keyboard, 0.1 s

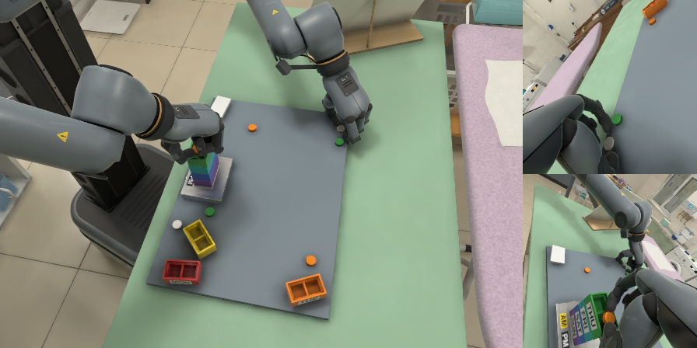R -119 554 415, 0 100 -4, 83 2 55, 5, tips 17 30 107, 25 59 109, 6 44 68, -13 41 60. L 156 665 551, 8 100 5, -56 0 83, 14, tips 17 -25 107, 26 -67 108, 6 -44 75, -13 -40 66. Base. Camera 674, -2 83 55, 100 2 0

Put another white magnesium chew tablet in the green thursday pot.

R> x1 thumb -1 -2 1 L> x6 thumb 0 -3 0 index 0 3 0
